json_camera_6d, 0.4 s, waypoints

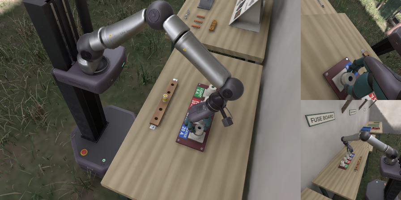R 198 115 894, 21 61 76, -98 10 19, 29, tips 15 25 124, 24 69 125, 6 70 125, -10 43 56, -22 42 51. Base. Camera 848, 0 -61 -79
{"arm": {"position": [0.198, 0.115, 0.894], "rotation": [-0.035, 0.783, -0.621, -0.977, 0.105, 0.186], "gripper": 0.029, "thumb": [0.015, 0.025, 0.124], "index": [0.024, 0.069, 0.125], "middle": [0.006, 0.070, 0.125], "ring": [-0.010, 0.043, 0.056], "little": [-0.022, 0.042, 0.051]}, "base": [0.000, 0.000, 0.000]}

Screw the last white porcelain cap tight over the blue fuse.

{"arm": {"position": [0.197, 0.114, 0.894], "rotation": [-0.716, 0.551, -0.429, -0.684, -0.430, 0.589], "gripper": 0.014, "thumb": [0.018, 0.044, 0.119], "index": [0.023, 0.059, 0.123], "middle": [0.006, 0.061, 0.122], "ring": [-0.010, 0.043, 0.056], "little": [-0.022, 0.042, 0.051]}, "base": [0.000, 0.000, 0.000]}
